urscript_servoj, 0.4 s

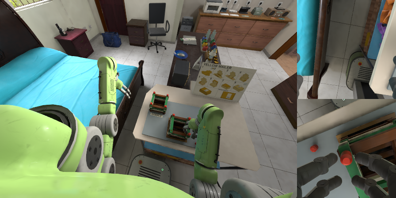R joints -2 -47 79 82 117 151 47, 370 -188 132, 0 0 -100, 32 95 0, 23, tips 18 -20 147, 18 20 147, -18 15 145, -18 -15 145. L joints 21 -16 94 38 114 155 -166, 471 347 212, 0 0 -100, 18 -98 0, 126, tips 18 74 147, 18 -74 147, -18 -74 147, -18 74 147. Torso joints 743. Base. Camera 102 20 780, 56 16 -81, 27 -96 0
servoj([-0.0272, -0.8284, 1.3852, 1.4353, 2.0468, 2.6427, 0.8275]) # right
rq_move(208) # right
set_thumb([0.018, -0.020, 0.147]) # right
set_index([0.018, 0.020, 0.147]) # right
set_middle([-0.018, 0.015, 0.145]) # right
set_ring([-0.018, -0.015, 0.145]) # right
servoj([0.3664, -0.2811, 1.6338, 0.6603, 1.9966, 2.6968, -2.8990]) # left
rq_move(0) # left
set_thumb([0.018, 0.074, 0.147]) # left
set_index([0.018, -0.074, 0.147]) # left
set_middle([-0.018, -0.074, 0.147]) # left
set_ring([-0.018, 0.074, 0.147]) # left
set_torso([0.743])
set_base([0.000, 0.000, 0.0000])

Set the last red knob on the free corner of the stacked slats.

servoj([0.0037, -0.7757, 1.5562, 1.2442, 1.9660, 2.7358, 0.7154]) # right
rq_move(205) # right
set_index([0.018, 0.021, 0.147]) # right
set_middle([-0.018, 0.019, 0.146]) # right
set_ring([-0.018, -0.019, 0.146]) # right
servoj([0.3655, -0.2778, 1.6310, 0.6590, 1.9967, 2.6963, -2.8977]) # left
